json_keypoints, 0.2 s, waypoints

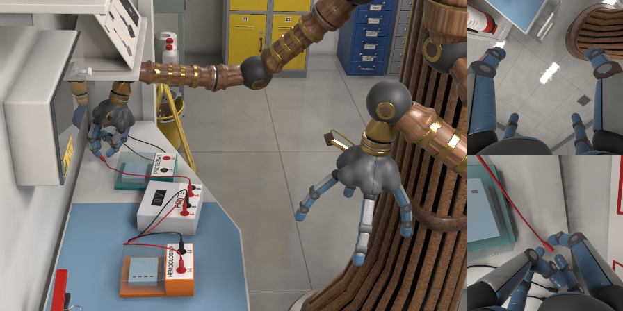R 822 -399 37, 29 5 -96, 37 -93 7, 0, tips 0 34 121, 22 0 179, 0 45 179, -15 0 179. L 372 455 317, 9 -5 -99, -31 -95 2, 195, tips 0 110 179, 110 0 179, 0 -110 179, -110 0 179. Base. Camera 911 1438 1127, -23 -82 -52, -97 25 3
{"right": {"points": [786.8, -404.7, 151.7, 818.1, -389.6, 36.4, 825.5, -408.1, 37.7], "thumb": [0.0, 34.5, 121.2], "index": [22.3, -0.3, 178.5], "middle": [-0.2, 44.6, 178.9], "ring": [-14.9, 0.0, 179.0]}, "left": {"points": [361.9, 461.4, 436.7, 338.7, 352.8, 319.9, 405.8, 557.4, 314.8], "thumb": [0.0, 109.8, 178.8], "index": [109.9, 0.0, 178.8], "middle": [0.0, -109.8, 178.8], "ring": [-109.8, 0.0, 178.8]}, "base": [0.0, 0.0, 0.000]}

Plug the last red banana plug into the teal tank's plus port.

{"right": {"points": [792.9, -406.2, 145.3, 818.6, -389.8, 28.8, 826.1, -408.4, 29.5], "thumb": [0.0, 34.4, 121.5], "index": [22.4, -0.3, 178.5], "middle": [-0.2, 44.4, 178.8]}, "left": {"points": [362.0, 461.6, 436.7, 338.7, 352.7, 320.1, 405.8, 557.3, 314.6]}}
